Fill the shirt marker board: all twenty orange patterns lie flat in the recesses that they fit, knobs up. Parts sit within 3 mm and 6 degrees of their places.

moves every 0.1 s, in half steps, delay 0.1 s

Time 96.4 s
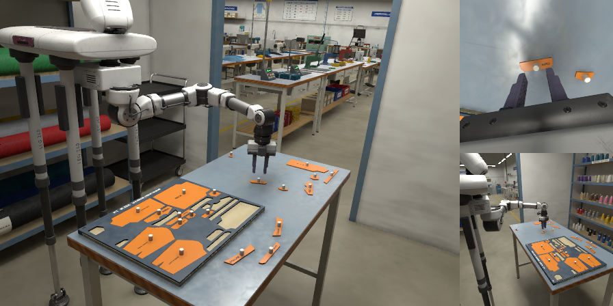C521 R538647578501600500600499495033e475583642

R498532499
R498516499
R500506500
hold
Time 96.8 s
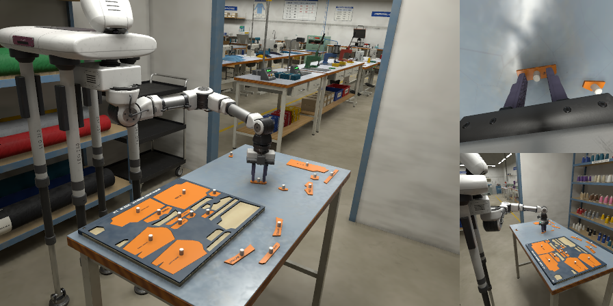C521 R538654578501600500600500495033e475585642

R500500500500500500466
hold
hold
hold
hold
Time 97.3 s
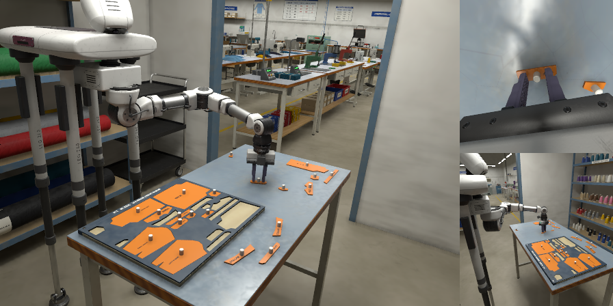C521 R538654578501600500600499495015e475585642

hold
hold
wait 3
R500470500
R500442497500502500500
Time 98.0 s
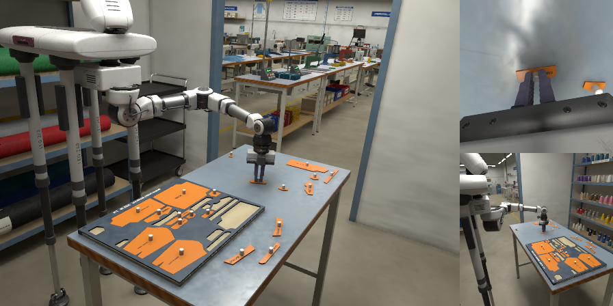C521 R538653578500600500600500495011e475584642

R495438488501508498500
R487450468502518501500
R475464437502536501500
R464476409500552500500
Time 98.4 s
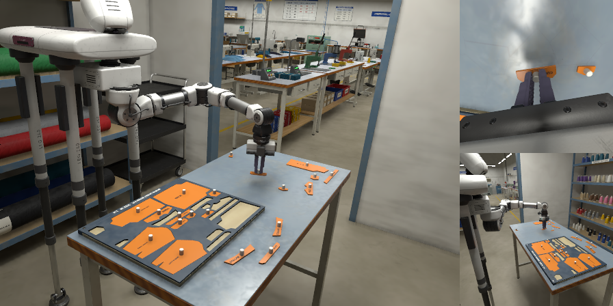C521 R536641573501600501599500485011e476578639

R455486395500560500500
R454494390499562502500
R453498388499562502500
R453500388499562502500
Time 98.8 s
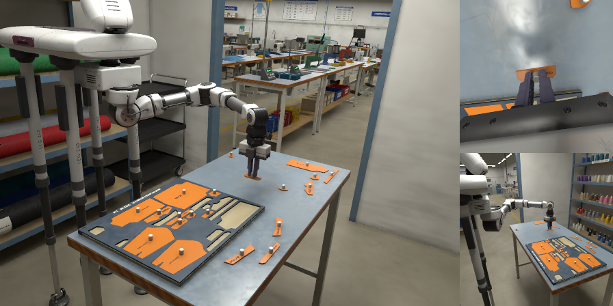C521 R527638550500600501582500443011e482578626

R454500390500562500500
R454500390498562499500
R454500390497562500500
R454502390499562502500
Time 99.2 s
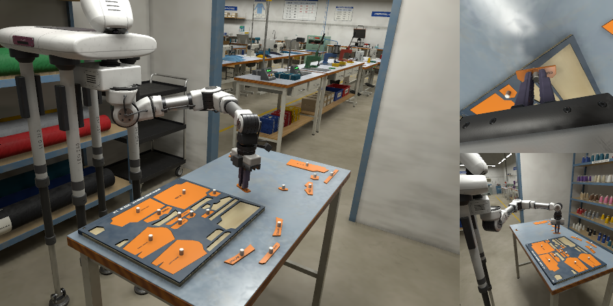C521 R516638525501600500547500412011e487579609

R454502390500562500500
R455500389498562499500
R455502389498562499500
R454506390500562500500
